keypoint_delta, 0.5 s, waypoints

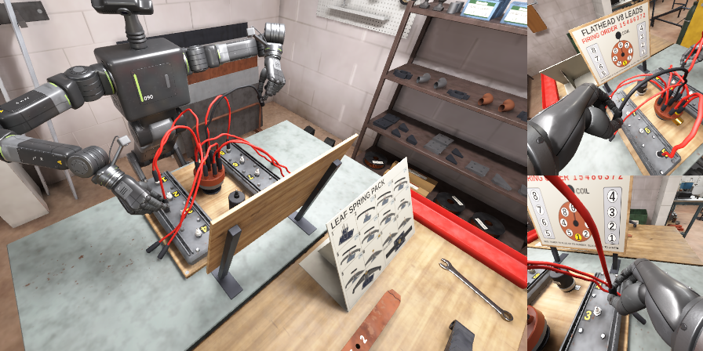R -270 588 491, 52 79 31, 57 -5 -82, 3, tips 15 35 123, 16 59 124, 7 45 63, -10 43 56, -22 41 51. L 9 417 857, -39 91 -15, -47 -6 88, 2, tips 15 -36 123, 16 -60 124, 7 -45 62, -11 -43 56, -22 -42 51. Base. Camera 764, 3 68 73, 100 -5 0

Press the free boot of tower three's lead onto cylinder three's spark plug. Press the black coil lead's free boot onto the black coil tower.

R513536541528482494518484499t505530485i506471485m500500500r500500500l500500500 L516491374480489502472488508t504469485i506531484m500500500r500501500l501500500 B500500500
